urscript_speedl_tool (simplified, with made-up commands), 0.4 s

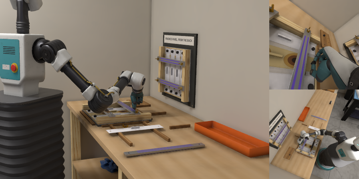R 0 489 2018, 0 100 0, -6 0 100, 3, tips 18 34 107, 18 59 108, 7 45 63, -10 43 56, -22 41 51. Base. Camera 509, 0 18 98, 100 -1 0

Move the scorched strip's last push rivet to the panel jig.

speedl(in_tool([-0.017, 0.063, -0.031, 0.00, 0.00, 0.19]), a=5)
rq_move(255)
set_thumb([-0.005, -0.030, 0.022])
set_index([-0.005, 0.027, 0.025])
set_middle([0.000, 0.002, 0.000])
set_ring([0.001, 0.003, -0.003])
set_little([-0.001, 0.003, -0.003])
set_base([0.000, 0.000, 0.000])
